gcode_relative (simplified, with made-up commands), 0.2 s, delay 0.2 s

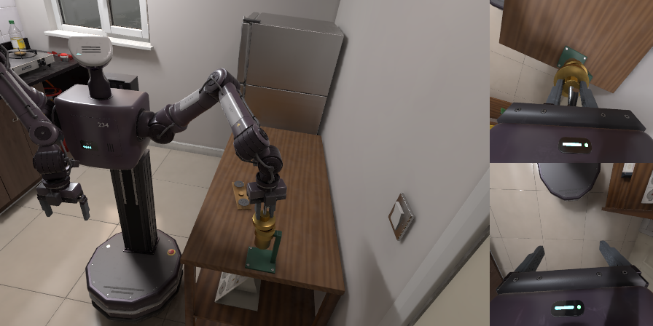R 375 -12 149, 0 0 -100, 0 100 0, 110. L 373 622 233, -2 8 -100, -26 96 8, 33. Base. Camera 1046 515 872, -83 3 -56, -3 99 10

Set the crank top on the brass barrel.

T2 G91 G1 X-0.1 Y0.2 Z-7.1 A0.0 B0.0 C0.0 S0.2
